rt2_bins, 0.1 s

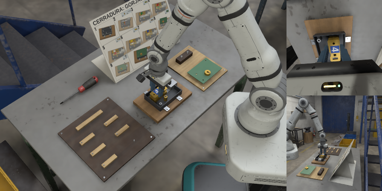R 439 -151 62, -1 0 -100, 77 -64 -1, 33. Base. Camera 415 720 1124, 6 -62 -78, -100 -9 0

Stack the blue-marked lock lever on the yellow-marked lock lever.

0 127 128 126 128 128 128 254 128 128 128
